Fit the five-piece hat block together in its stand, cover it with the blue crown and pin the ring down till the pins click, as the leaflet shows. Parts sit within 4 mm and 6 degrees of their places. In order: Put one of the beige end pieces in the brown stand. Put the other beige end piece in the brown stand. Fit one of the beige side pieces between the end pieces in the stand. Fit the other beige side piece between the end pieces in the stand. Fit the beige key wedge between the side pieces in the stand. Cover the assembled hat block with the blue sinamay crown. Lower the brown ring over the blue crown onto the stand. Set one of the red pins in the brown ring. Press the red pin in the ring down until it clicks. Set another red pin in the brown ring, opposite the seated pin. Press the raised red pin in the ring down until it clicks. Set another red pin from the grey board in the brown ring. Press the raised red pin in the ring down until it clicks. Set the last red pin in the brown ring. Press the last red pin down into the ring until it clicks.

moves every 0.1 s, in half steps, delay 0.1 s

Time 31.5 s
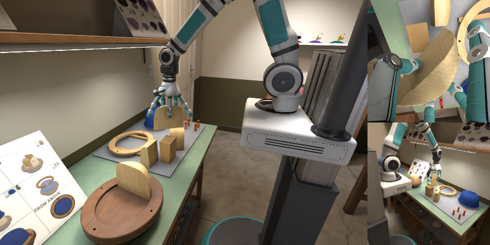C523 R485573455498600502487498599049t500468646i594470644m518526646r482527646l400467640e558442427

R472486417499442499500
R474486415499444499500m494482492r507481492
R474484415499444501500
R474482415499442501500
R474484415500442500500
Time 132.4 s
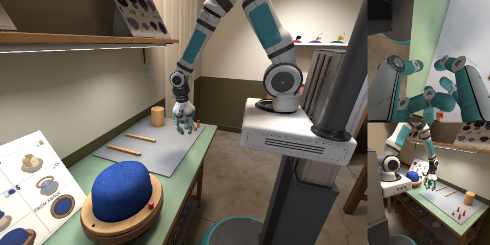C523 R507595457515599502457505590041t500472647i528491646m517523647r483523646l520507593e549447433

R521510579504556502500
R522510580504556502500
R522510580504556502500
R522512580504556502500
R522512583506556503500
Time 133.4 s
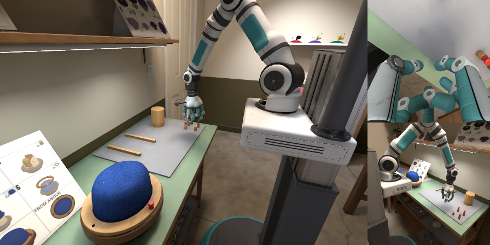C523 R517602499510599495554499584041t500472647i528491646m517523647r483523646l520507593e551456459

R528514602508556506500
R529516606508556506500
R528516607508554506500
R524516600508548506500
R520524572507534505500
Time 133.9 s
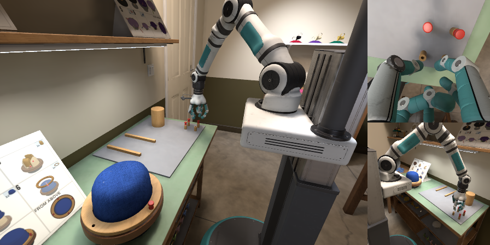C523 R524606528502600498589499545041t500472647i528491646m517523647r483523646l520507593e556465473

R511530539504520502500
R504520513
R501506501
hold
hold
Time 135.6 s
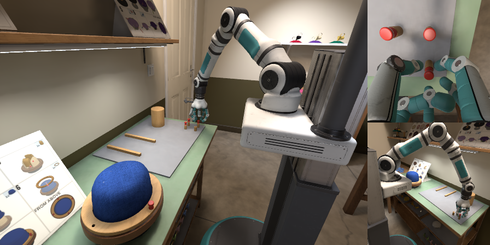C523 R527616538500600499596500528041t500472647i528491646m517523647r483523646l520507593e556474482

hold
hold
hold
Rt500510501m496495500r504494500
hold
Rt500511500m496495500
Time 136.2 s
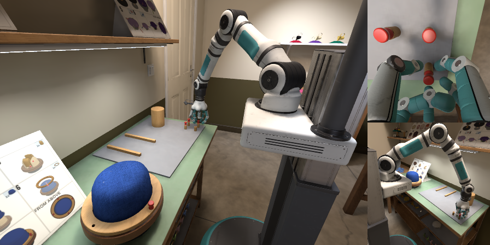C523 R527619538500600500596500528039t500473647i528491646m516522647r484523647l520507593e555475483

Rt500508499m496494500r504494500
Rm496494500r504494500
Rm496494500r504494500
Rm495493498r505494498
Rm494492497r506493497
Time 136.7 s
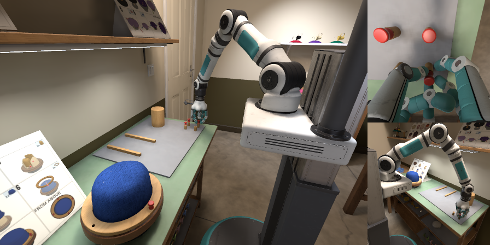C523 R527619538500600500596500528018t500485647i528491646m511515647r489515647l520507593e555475483

Rm494491496r506492497
Rt500501499m494492496r506493497
Rt500503498m493492495r506493497
Rt500505496r508492495
R500496497t500508495
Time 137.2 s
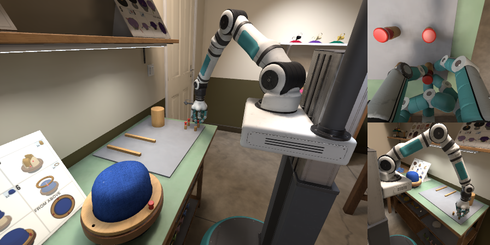C523 R527619538500600500596500528009t500483648i528491646m507508646r493508646l520507593e555475483

R500484497t500510494
R500466497t500512493m493494495
R500446497
R497434494
R489434467499502501500t500502500
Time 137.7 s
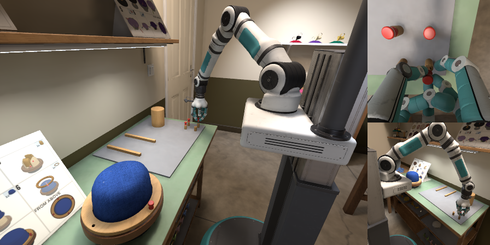C523 R527613538500600500596500528008t500484646i528491646m507508646r494507646l520507593e556471480

R477442434499504501500t500503501
R466462404494504500500t500505501
R458480386493504498500t500509498
R457490379493506498500t500513495
R457490379492506500500t500515491
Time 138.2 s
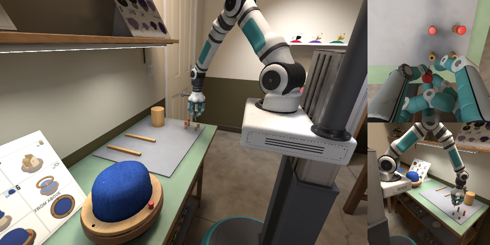C523 R521601522500600497597501525008t500482650i528491646m507507646r494506646l520507593e555459467

R458490381492506500500
R457490382493506498500
R456490381496506498500
R457490379496504498500
R457490379496504501500
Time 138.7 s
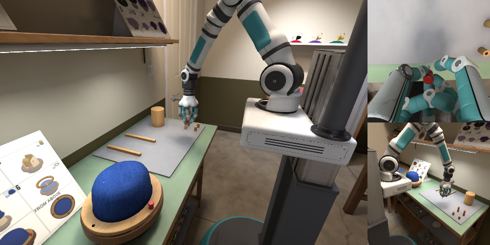C523 R507598487501600492598500519007t500485648i528491646m508508646r495507646l520507593e550453452

R456490381496504501500
R457490382
R457490382497502503500
R457490382
R457490382497502506500
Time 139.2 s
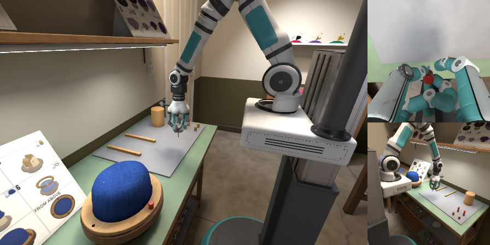C523 R495596454501600491599500517007t500485648i528491646m508508646r495507646l520507593e546449436

R456490381
R456490381497500506500
R457490382495500507500
R457488382494500508500
R455488383494500508500
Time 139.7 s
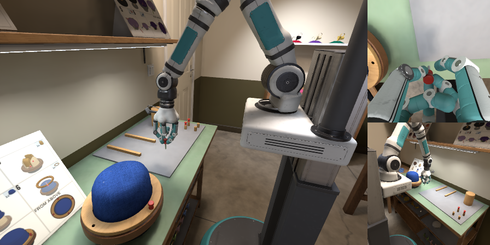C523 R484594425498599490599504516007t500485648i528491646m508508646r495507646l520507593e544448422

R457490385494498508500
R461496395494498505500
R467504414494500505500
R480524448496502501500
R492540483
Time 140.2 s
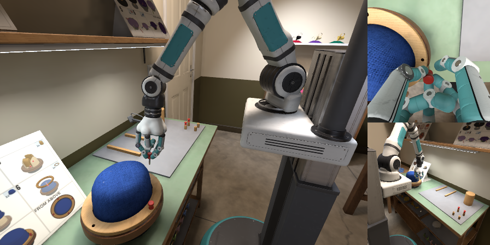C523 R472593393492599486598510516007t500485648i528491646m508508646r495507646l520507593e540451410

R500532500499502499500
hold
hold
R503496500499500501500
R501498501
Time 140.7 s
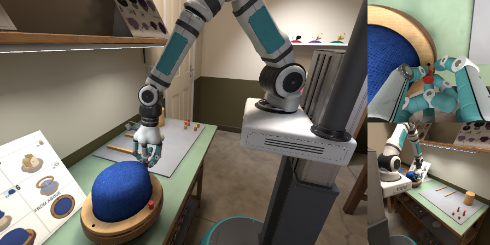C523 R471599390493599485598509515007t500485648i528491646m508508646r495507646l520507593e535454409

Rt500502497
R501500501t500502496
R503504500t500504495
R503508500500498500500t500508493r507495495
R503510503t500512493m493496496r507496496
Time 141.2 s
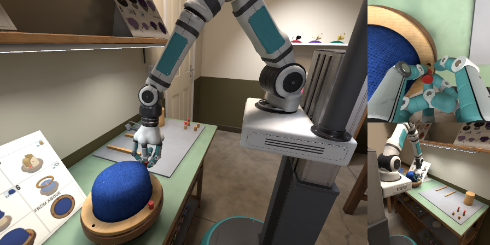C523 R471599390493599485598510515008t500482647i528491646m507506645r495505645l520507593e535455409

R501510504t500516493
R503510503
R503508503
R503506503t500502500
R501504501
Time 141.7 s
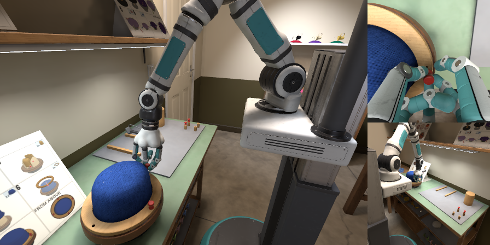C523 R471602391493599485598510516008t500485646i528491646m508508646r495508646l520507593e532456409

R503502500t500503500
R507500499t500507498
R506498497t500510496
R500498497t500513494
R497502497496500501500
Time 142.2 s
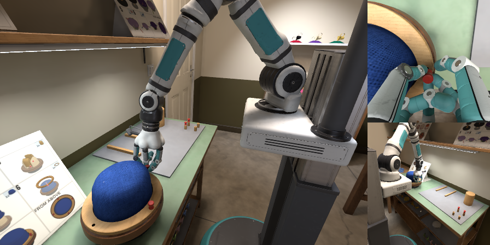C523 R471604390493599485598510516008t500483649i528491646m508507646r495506646l520507593e532457408

R497504494490500504500
R500508497488500505500
R500510500490500504500t500502497
R501510501494500503500t500503496
Rt500505494
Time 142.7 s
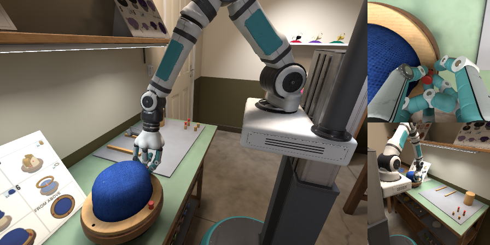C523 R470604389490597478598513515007t500484648i528491646m507507646r495507646l520507593e531458410

Rt500509493m494496497r508496496
Rt500514492r508497496
Rt500503495m504505500r496505500
Rt500490498
Rt500491498m505505500r495505500
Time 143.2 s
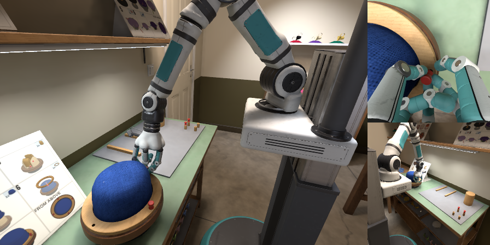C523 R471605389490597477598514515008t500483646i528491646m507508645r494507646l520507593e531458410

Rt500489499m505505500r495505500
Rt500492502m504506500r496506500
Rt500496503m503506500r497506500
Rt500500503m504508501r497507500
Rm504508501r496508501
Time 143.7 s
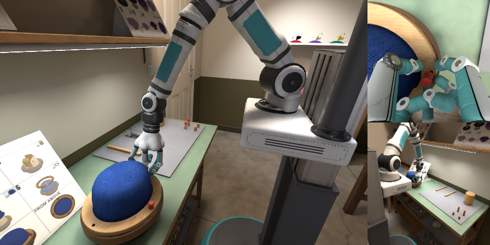C523 R470606389490597477598514515030t500469645i528491646m513515645r488514645l520507593e530458410

Rm503506501r496507501
Rm501503501
hold
hold
hold
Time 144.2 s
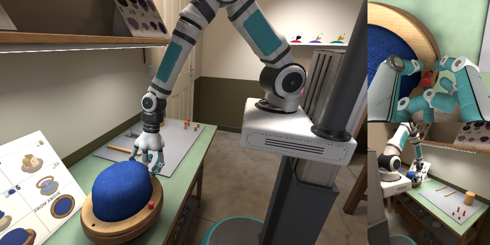C523 R470606389490597477598514515041t500471647i528491646m517523646r483523646l520507593e530458410

hold
R503498503
R504498504
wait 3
R508478503
R515460505
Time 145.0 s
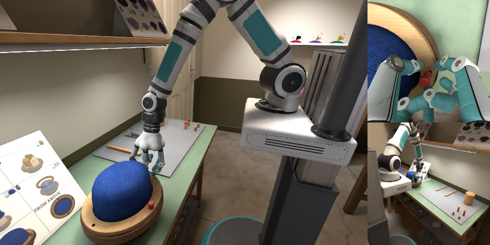C523 R471606389490597477598514515041t500471647i528491646m517523646r483523646l520507593e530458410

R528464507
R535482506
R525502504
R508512500
R499516499
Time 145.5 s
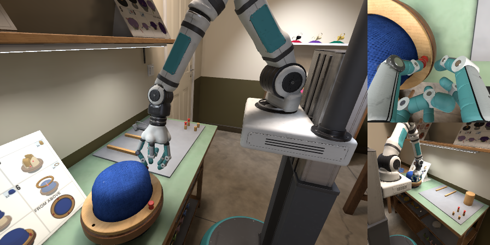C523 R476600391489597477598514515041t500471647i528491646m517523646r483523646l520507593e537453411

R501522499
R504526499
R503524500t500497502
R503516500t500497503
Rt500494504
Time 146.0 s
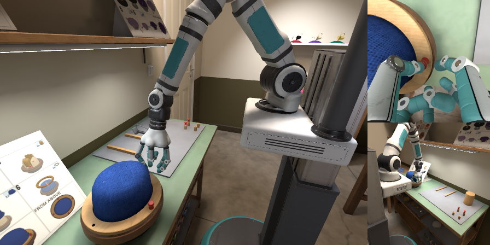C523 R475603390488597477598515515039t500475645i528491646m517523646r483523646l520507593e534455411

Rt500492505
R506516500t500489505
R506512500t500487506
R506490500t500486506
R504466507500502494500t500485505
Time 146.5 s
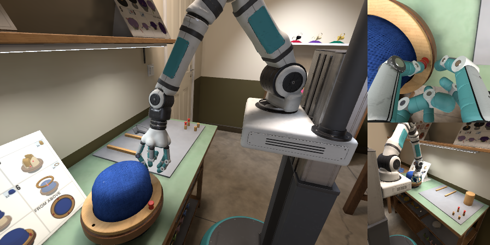C523 R476603390487597477598516515039t500474646i528491646m517523646r483523646l520507593e535454411

R508460541502506496500t500496500
R521470582502512496500t500507497
R528488607502518493500t500510496
R528502616502520490500t500508497
R528508619502520490500t500504498
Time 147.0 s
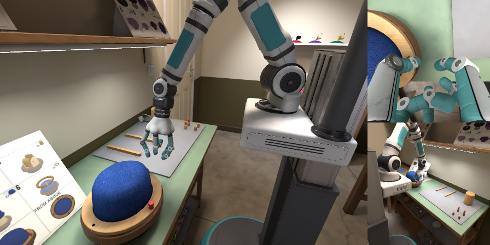C523 R479596405490597479599512506044t500467648i528491646m517523646r483523646l520507593e541450417

R529510620503520492500
R530510622503520492500
R530510622503520492500
R527510621503520492500
R527510621502518493500
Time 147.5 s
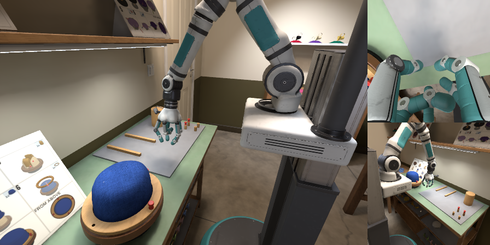C523 R486599434494598481599504490041t500471647i528491646m517523646r483523646l520507593e542451432

R527510621503518494500
R530510622506516495500
R529510620506516495500
R527508621504514496500
R527508621504512496500
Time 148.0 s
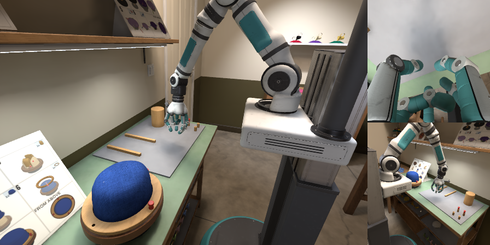C523 R493601466496599484596499473041t500471646i528491646m517523646r483523646l520507593e543455448

R529510620507512496500
R528510619507512496500
R528508619509510498500
R528508619509510498500
R528508619509508498500
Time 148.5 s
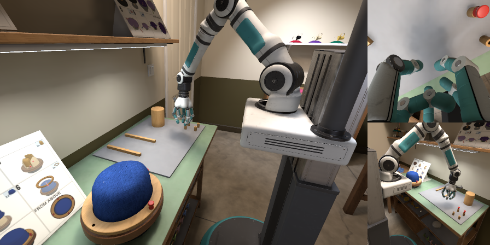C523 R501604502498599489592497461041t500471646i528491646m517523646r483523646l520507593e546462463

R528510619510508499500
R528510619511508498500
R526508612511508498500
R524508600510506499500
R517518569508504500500
